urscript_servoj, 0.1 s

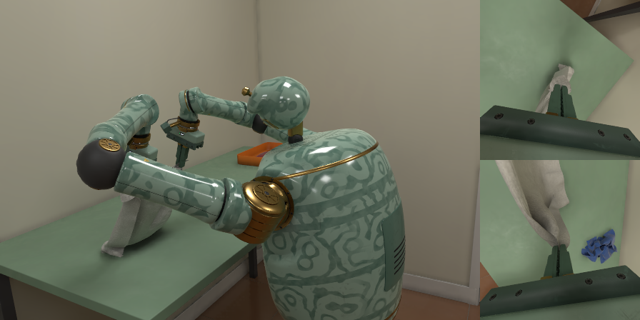R joints 121 20 -78 92 133 -127 24, 563 -69 217, 33 -1 -95, 94 3 33, 2. L joints 138 44 -95 109 138 -112 23, 522 193 224, 31 0 -95, 93 21 31, 2. Torso joints 203. Base. Camera -308 953 548, 52 -82 -24, -85 -52 -5
servoj([2.1173, 0.3576, -1.3606, 1.5995, 2.3223, -2.2208, 0.4252]) # right
rq_move(250) # right
servoj([2.4026, 0.7717, -1.6591, 1.8968, 2.4095, -1.9551, 0.3973]) # left
rq_move(251) # left
set_torso([0.203])
set_base([0.000, 0.000, 0.0000])

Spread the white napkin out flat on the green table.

servoj([2.1611, 0.3699, -1.3435, 1.5962, 2.2837, -2.2301, 0.4131]) # right
rq_move(255) # right
servoj([2.4059, 0.7307, -1.6201, 1.8314, 2.3472, -1.9653, 0.3262]) # left
rq_move(255) # left
set_base([0.000, 0.000, 0.0001])
